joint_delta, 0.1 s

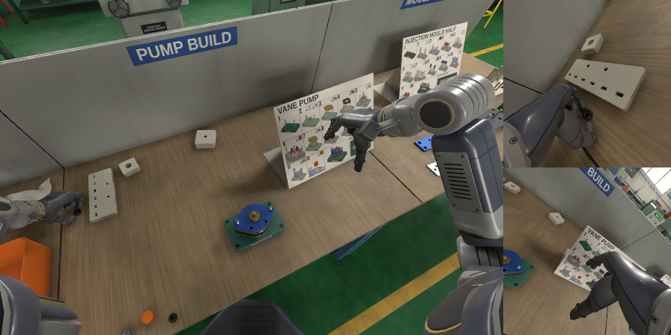R joints 56 56 -53 114 58 -97 10, 463 -219 301, 0 0 -100, 92 39 0, 95, tips 15 -8 124, 23 102 125, 6 102 125, -10 40 66, -21 39 59. L joints 82 57 -87 41 100 -44 -63, 442 595 -4, 0 0 -100, -100 9 0, 17, tips 17 -25 106, 17 -69 107, 6 -44 74, -10 -40 66, -21 -39 60. Torso joints 653. Base. Head 0 53. Camera 107 1 706, 60 0 -80, 0 -100 0

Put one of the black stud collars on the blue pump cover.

R499501501500501500500500t500500500i500499500m500500500r500500500l500500500 L500500500500499499501499t500498500i500502500m500500500r499500500l501500500
